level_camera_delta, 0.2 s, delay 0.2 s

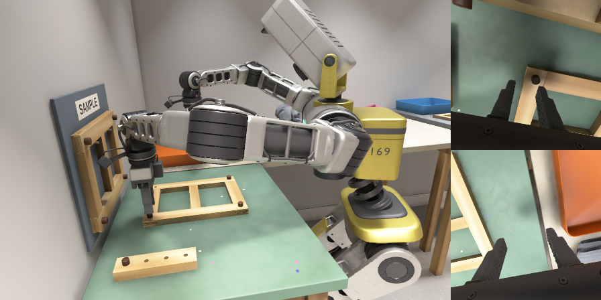R -122 276 963, 0 100 0, -15 0 99, 60. L -209 345 619, 0 100 0, -16 0 99, 32. Base. Camera 408, -2 32 95, 100 5 0

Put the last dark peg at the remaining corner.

R500500500500500500500 L521494407500500500500 B500500500
